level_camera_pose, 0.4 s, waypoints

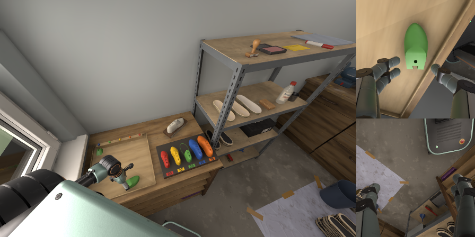R 309 743 -56, 10 99 -3, -87 10 48, 126, tips 0 -75 146, 12 74 147, -12 74 147. L -309 793 249, 0 100 0, 63 0 -77, 55, tips 0 37 146, 12 -35 146, -12 -36 147. Base. Camera 1680, 0 72 70, 100 0 0
R577686236510599497413510548126t500500500i500500500m500500500 L423698312500600500563500423055t500500500i500500500m500500500 B500500500

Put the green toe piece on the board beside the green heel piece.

L423707312500600500563500422056t500501499
